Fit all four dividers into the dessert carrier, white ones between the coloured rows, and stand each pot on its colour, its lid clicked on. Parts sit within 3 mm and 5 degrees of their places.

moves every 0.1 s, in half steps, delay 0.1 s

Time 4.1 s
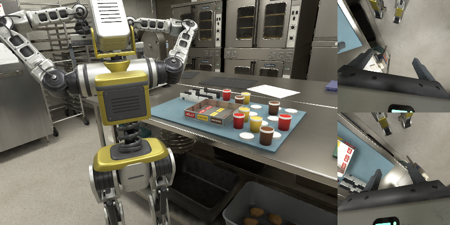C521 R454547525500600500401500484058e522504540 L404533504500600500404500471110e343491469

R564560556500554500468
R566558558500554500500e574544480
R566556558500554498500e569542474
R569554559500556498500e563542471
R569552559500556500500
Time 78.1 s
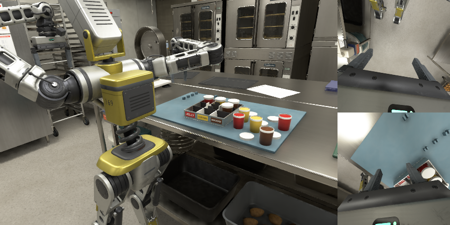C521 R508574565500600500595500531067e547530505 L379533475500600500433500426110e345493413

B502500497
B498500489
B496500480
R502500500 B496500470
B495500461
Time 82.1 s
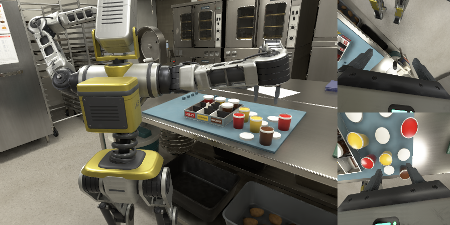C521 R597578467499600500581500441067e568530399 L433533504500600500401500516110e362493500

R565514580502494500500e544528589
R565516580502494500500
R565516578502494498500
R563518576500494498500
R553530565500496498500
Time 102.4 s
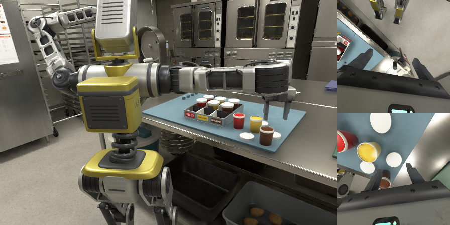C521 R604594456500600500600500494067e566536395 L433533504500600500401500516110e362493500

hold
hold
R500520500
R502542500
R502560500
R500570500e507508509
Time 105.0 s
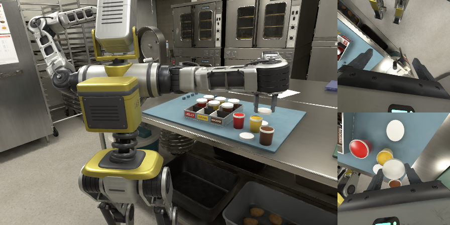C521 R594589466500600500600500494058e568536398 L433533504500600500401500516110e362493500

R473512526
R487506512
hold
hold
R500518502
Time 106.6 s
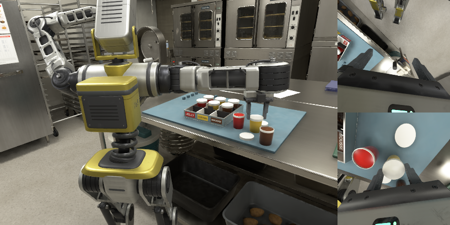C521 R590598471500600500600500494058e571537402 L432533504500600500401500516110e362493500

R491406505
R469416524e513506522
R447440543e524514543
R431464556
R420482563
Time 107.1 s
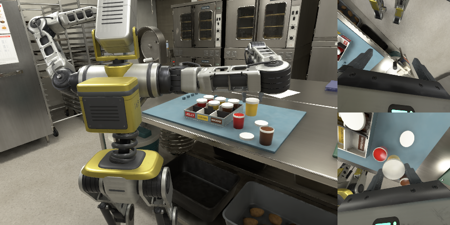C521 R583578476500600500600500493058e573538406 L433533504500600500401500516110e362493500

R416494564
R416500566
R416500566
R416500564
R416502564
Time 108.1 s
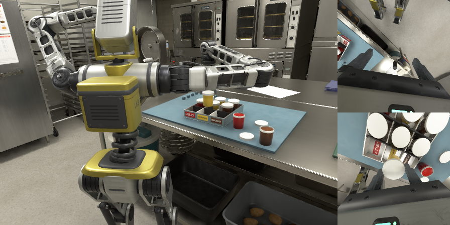C521 R542578509500600500600500493058e581545452 L433533504500600500401500516110e362492500

hold
hold
R502522500
R500548500
R500564500
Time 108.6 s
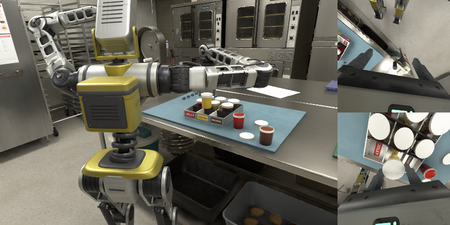C521 R541582509500600500600500493058e581545452 L433533504500600500401500516110e362493500

R500568500
R500556500
R500536500
R500516500
R500504500500498500510
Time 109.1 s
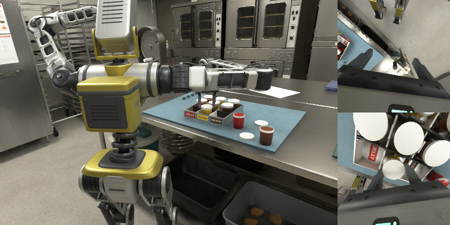C521 R541597509500600500600500493058e581548449 L433533504500600500401500516110e362493500

R500502500500498500509
R500502500500500500500
hold
R500496500
R502482500
R503468494
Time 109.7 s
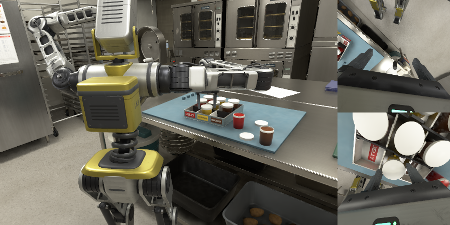C521 R541597509500600500600500494067e581549449 L433533504500600500401500516110e362493500

R517470474
R531482449
R545492431
R554498420
R555500416e482466379
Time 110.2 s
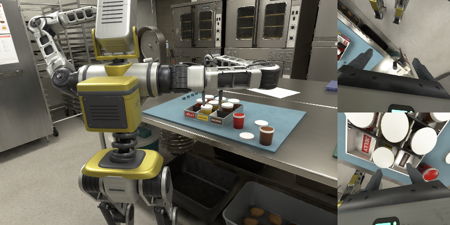C521 R548591499500600500600500494067e582543436 L433533504500600500401500516110e362493500

R555500416
R555500416
R555500416
R555500416
R555500416e440484415
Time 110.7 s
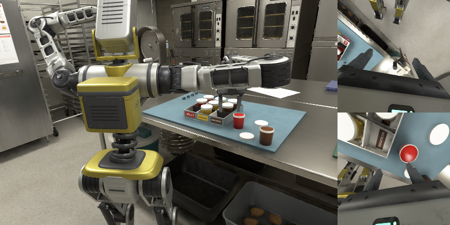C521 R563591476500600500600500494067e572533404 L433533504500600500401500516110e362493500

R550500425e444492429
R542504438e455496448
R525516462
R510526485
R503518495
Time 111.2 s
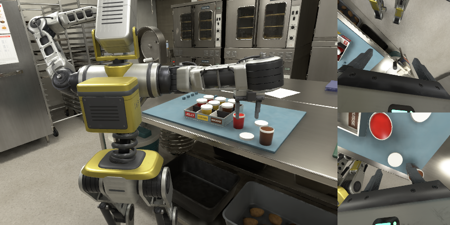C521 R575592457500600501600500494067e558531387 L433533504500600500401500516110e362493500

hold
R500500500
hold
R500504500
R502520500
R504538499
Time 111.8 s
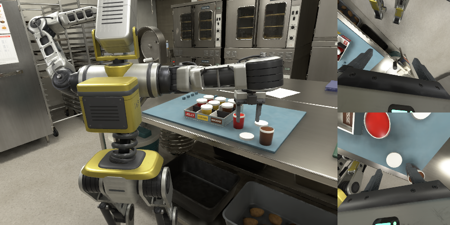C521 R575595457500600500600500494067e558531387 L433533504500600500401500516110e362493500

R502558500
R500570500e514510512
R500560500
R500542500
R500522498
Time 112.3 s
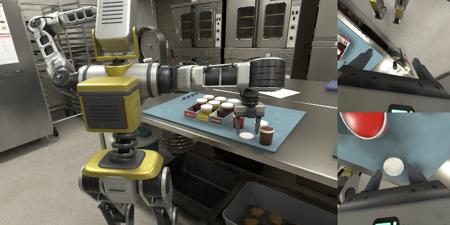C521 R576610457500600500600500494067e561532390 L433533504500600500401500516110e362493500

R500506500
hold
R500500500500500500460
R500500500500500500460
R500500500500500500460
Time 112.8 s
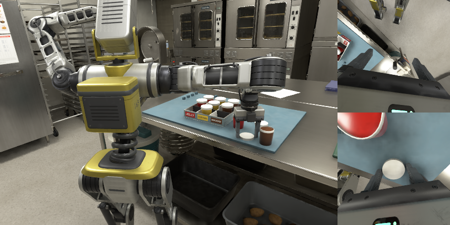C521 R576613457500600500600500494061e562532391 L433533504500600500401500516110e362493500

R500500500500500500490
R500496500500500500490
R500474500500500500490
R502448500
R505422493e479496481
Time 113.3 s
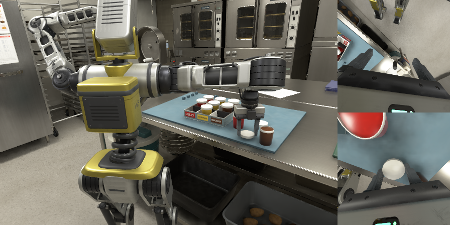C521 R576609457500600500600500494058e561532390 L433533504500600500401500516110e362493500

R512408486e477500479
R525418474
R538440465
R541470462
R537494463
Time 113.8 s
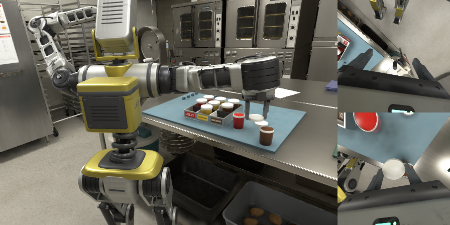C521 R582589450500600500600500494058e555530384 L433533504500600500401500516110e362493500

R535508463
R534512467
R520508481
R507504495
hold
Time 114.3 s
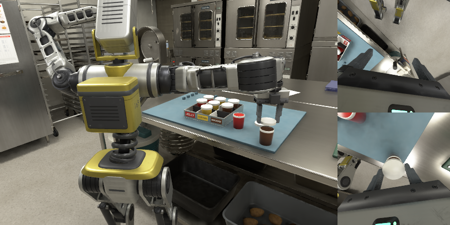C521 R590591442500600500600500494058e551530382 L433533504500600500401500516110e362493500

hold
R498516502
R498532502
R500534502e504514499
R500528500
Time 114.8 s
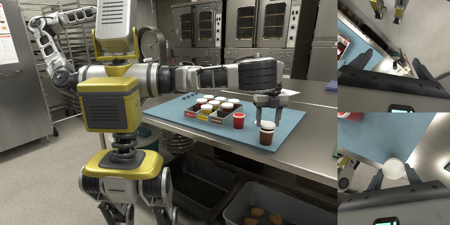C521 R590595443500600500600500494058e552530382 L433533504500600500401500516110e362493500

R500524500
R500520500
R500516500
hold
hold
R500492502
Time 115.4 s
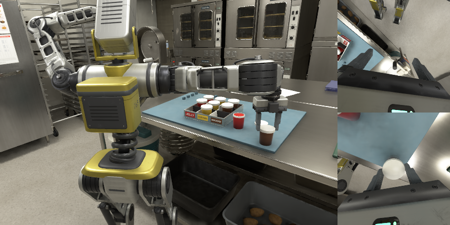C521 R590599443501600500600499494058e553532382 L432533504500600500401500516110e362493500

R499468504
R492434515
R482414529e507488507
R468422549e521492517
R459442566e535490534
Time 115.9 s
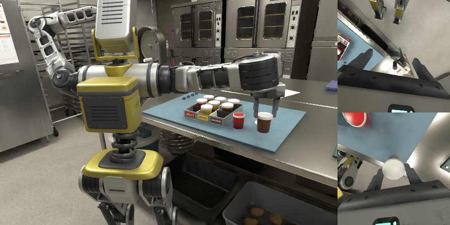C521 R587584447500600500600500494058e553530383 L432533504500600500401500516110e362493500

R452462577e547494548
R449476584
R447488586
R445496586
R445498586
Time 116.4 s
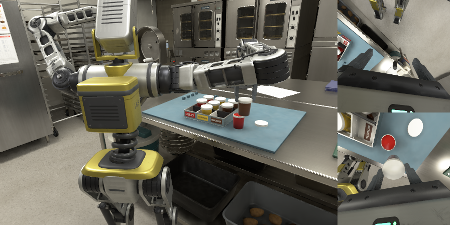C521 R573576470500600500600500494058e566528396 L433533504500600500401500516110e362493500

R445500586
R447502586
R448506582
R460512564
R474514544
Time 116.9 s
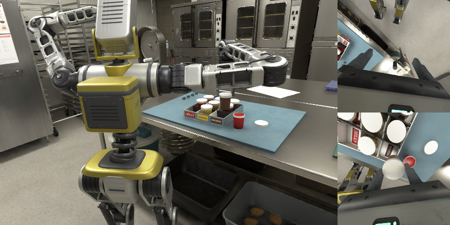C521 R559577493500600500600500494058e580537424 L433533504500600500401500516110e362493500

R487508520
hold
R500500500
hold
R500504500
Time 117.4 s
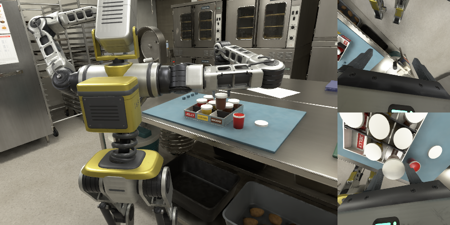C521 R556579497500600500600500494058e581541432 L433533504500600500401500516110e362493500

R500522500
R498544500
R498562498
R500570498
R500556500
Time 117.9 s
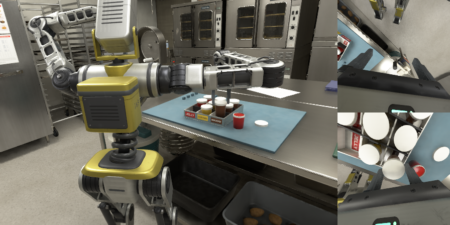C521 R556590497500600500600500494058e581540430 L433533504500600500401500516110e362493500

R500534500
R500516500
R500506500500500500510
R500502500500500500509
R500498500
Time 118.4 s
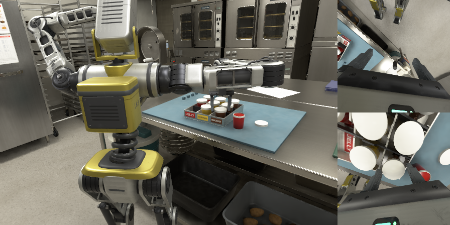C521 R556597497500600500600500494067e581540429 L433533504500600500401500516110e362493500

R500482500
R504466499
R525470495
R551482489
R575490484e493482461
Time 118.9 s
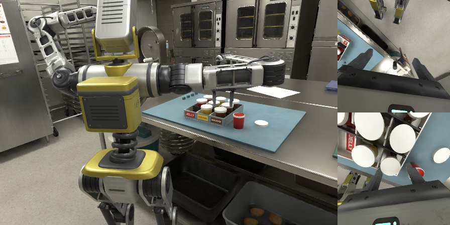C521 R560591496500600500600500494067e581539428 L433533504500600500401500516110e362493500

R590498482
R596500481
R596500479
R594500481
R592500481
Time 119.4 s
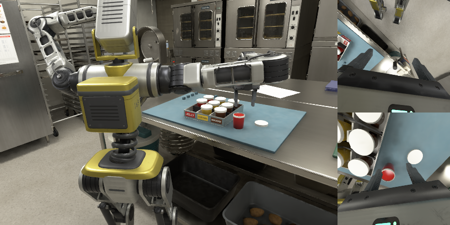C521 R585590491500600500600500494067e578534419 L433533504500600500401500516110e362493500

R584502483
R569506485
R541516490
R516524498
R504518499
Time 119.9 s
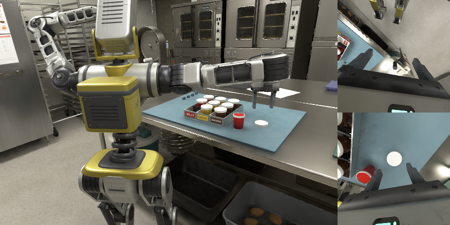C521 R603593487500600500600500494067e578534419 L433533504500600500401500516110e362493500

R500506500
hold
hold
hold
R500518500
R500540502
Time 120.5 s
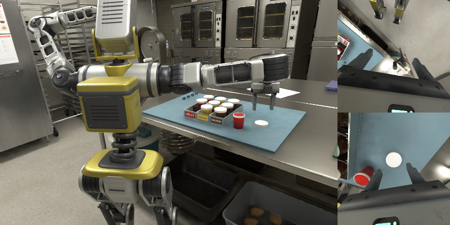C521 R603595487500600500600500494067e578534419 L433533504500600500401500516110e362493500

R500562502
R500572500
R500562500
R500542498
R500522500
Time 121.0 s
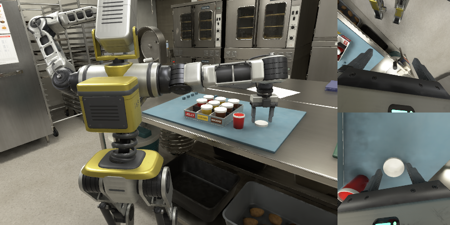C521 R603611487500600500600500494067e579535422 L433533504500600500401500516110e362493500

hold
hold
R500500500500500500460
R500500500500500500460
R500500500500500500460
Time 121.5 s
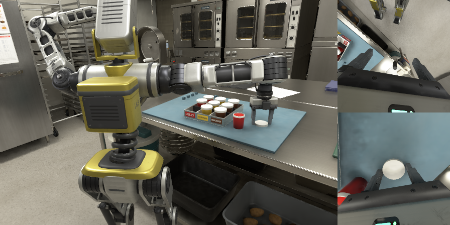C521 R603613487500600500600500494058e579536423 L433533504500600500401500516110e362493500

R500500500500500500490
R500496500500500500490
R500476500500500500490
R498450498
R488424498e493492477
R475408497
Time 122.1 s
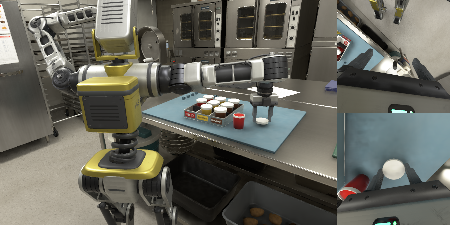C521 R603607487500600500600500494058e579535421 L433533504500600500401500516110e362493500

R453418492
R428438488
R409466486
R403490485
R419508487
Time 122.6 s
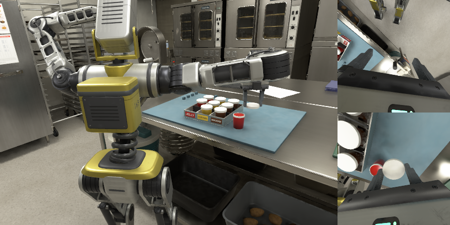C521 R587589485501600500600499494058e576530413 L433533504500600500401500516110e362493500

R444516491
R471512496
hold
hold
hold
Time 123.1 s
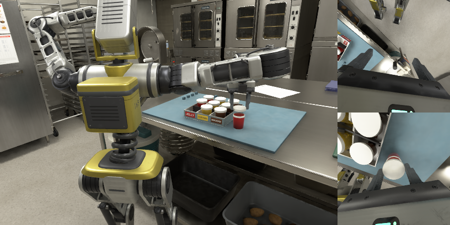C521 R574590483500600500600500494058e574528411 L433533504500600500401500516110e362493500

R500518502
R498534502e505512503
R498534500e503508504
R500528500
R500524500
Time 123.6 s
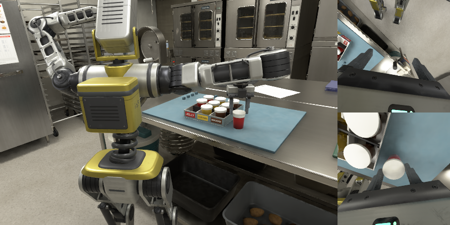C521 R574597483500600500600500494058e575530412 L433533504500600500401500516110e362493500

R500520500
R500518500
hold
hold
R498492500
R498464500
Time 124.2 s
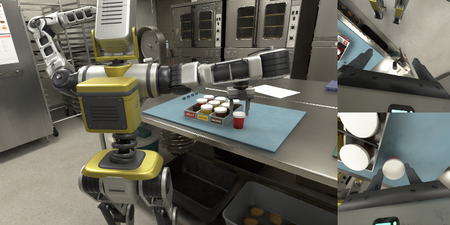C521 R574598483500600500600500494058e575530412 L432533504500600500401500516110e362493500

R500424500
R496404503
R478416517
R456442536
R435468553
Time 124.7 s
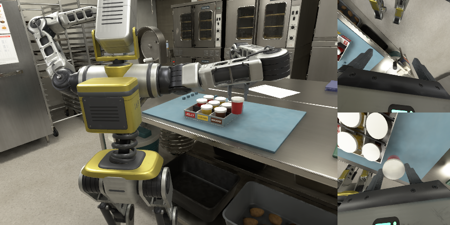C521 R571579486500600500600500494058e575530412 L433533504500600500401500516110e362493500

R420488563
R416498568
R414500568e511568628
R414500568e493550630
R414500566e484528619
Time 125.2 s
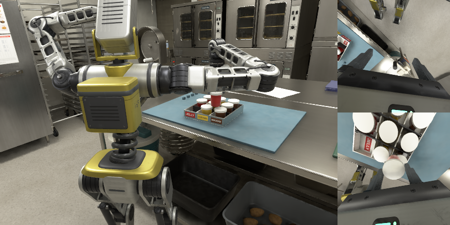C521 R549576503500600500600500494058e582546441 L433533504500600500401500516110e362493500

R414502566e476502608
R418504564e471484597
R434510551e475484570
R456516534e482488543
R478512517
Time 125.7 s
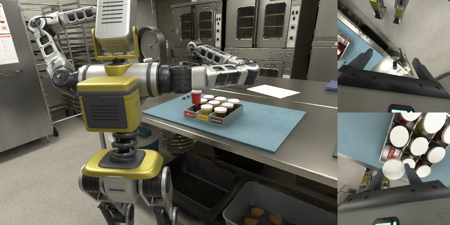C521 R528578520500600500600499494058e575547470 L432533504500600500401500516110e362492500

hold
hold
hold
R502522500e505500491
R504546501e508500485
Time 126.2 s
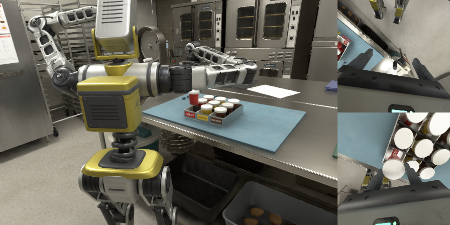C521 R526579521500600500600500494058e574547472 L433533504500600500401500516110e362492500

R502562502e504510487
R500568500
R500556498
R500534498
R500516500
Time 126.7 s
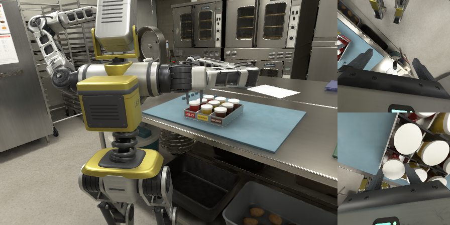C521 R527595521500600500600500494058e576550469 L433533504500600500401500516110e362492500

R500506500500500500510
R500502500500500500509
R500496500
R500474500
R500448498
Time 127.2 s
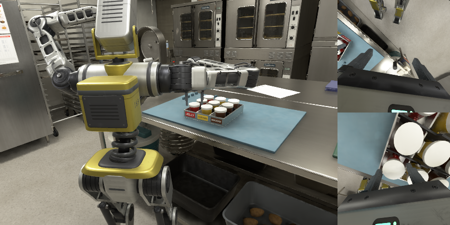C521 R527596521500600500600500494067e576551469 L433533504500600500401500516110e362492500

R497422492500498500500
R496408482500498500513
R491424461500498500500
R486450441
R486474439498498500500
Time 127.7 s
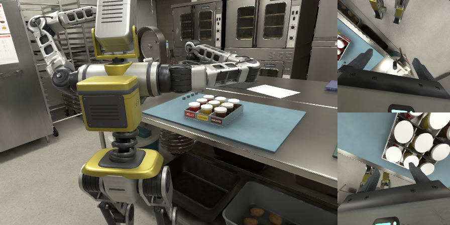C521 R525576515500600501600500495080e576544469 L433533504500600500401500516110e362492500

R489494447
R494502469
hold
hold
hold
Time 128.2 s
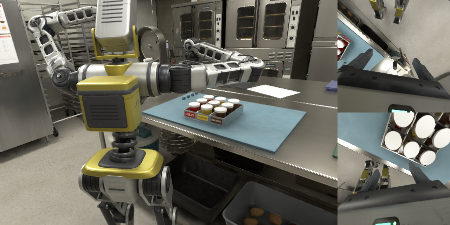C521 R523574506500600500600500496080e578543465 L433533504500600500401500516110e362492500

hold
hold
hold
hold
hold
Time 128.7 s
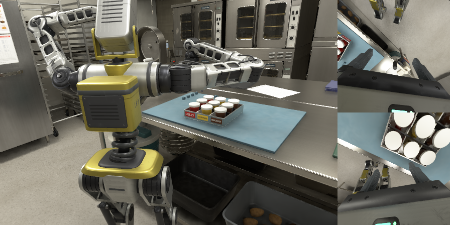C521 R523574506500600500600500496080e578543465 L433533504500600500401500516110e362492500

hold
hold
hold
hold
hold
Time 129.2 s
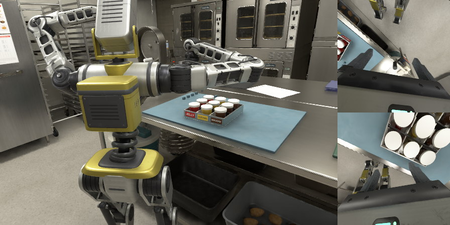C521 R523574506500600500600500496080e578543465 L433533504500600500401500516110e362492500

done
